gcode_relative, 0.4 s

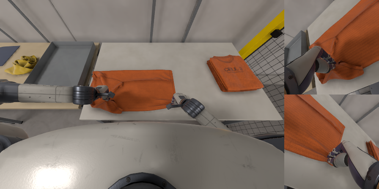R 356 -219 843, -2 0 -100, 100 0 -2, 0, tips 15 40 125, 22 52 126, 3 48 124, -13 47 121, -28 48 109. L 361 216 915, -13 -1 -99, -99 0 13, 0, tips 14 -40 125, 21 -50 125, 5 -49 126, -13 -47 122, -28 -49 109. Base. Head 0 63. Camera 113 0 1458, 45 0 -89, 0 -100 0

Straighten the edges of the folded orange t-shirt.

T1 G91 G1 X3.9 Y0.1 Z13.0 A0.0 B2.3 C0.0 S0.0
T2 G91 G1 X5.1 Y9.8 Z39.4 A-0.1 B2.4 C0.0 S0.0
